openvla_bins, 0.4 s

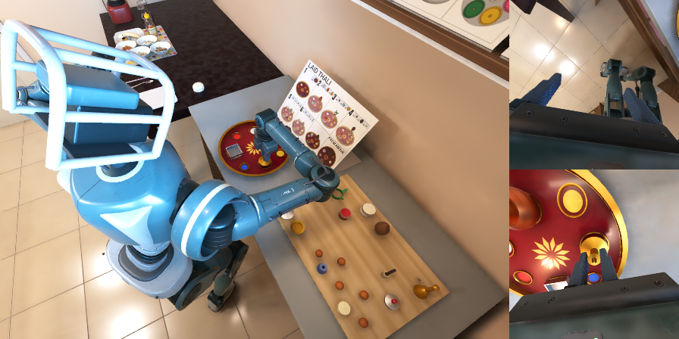R 44 -57 999, 2 56 83, 44 74 -51, 21. L -455 -201 887, 1 57 82, 85 43 -31, 110. Base. Camera 848, -1 -57 -82

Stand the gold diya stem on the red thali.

128 132 134 128 128 128 25 128 128 128 128 128 128 255 128 128 128
